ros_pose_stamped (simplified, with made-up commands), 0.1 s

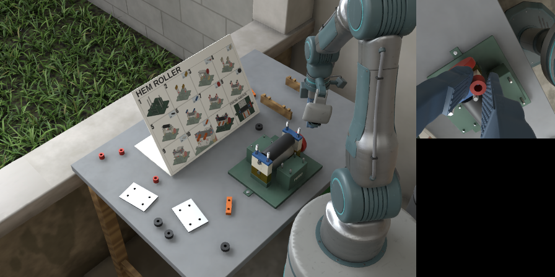R 348 -195 184, -7 4 -100, -73 68 8, 17. Base. Camera -291 669 1189, 56 -42 -72, -62 -78 -3
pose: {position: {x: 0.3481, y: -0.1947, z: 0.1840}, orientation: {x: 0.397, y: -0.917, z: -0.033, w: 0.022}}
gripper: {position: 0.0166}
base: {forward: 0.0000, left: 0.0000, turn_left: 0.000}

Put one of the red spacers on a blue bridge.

pose: {position: {x: 0.3623, y: -0.1693, z: 0.1919}, orientation: {x: 0.441, y: -0.896, z: -0.038, w: 0.021}}
gripper: {position: 0.0003}
base: {forward: 0.0000, left: 0.0001, turn_left: 0.000}
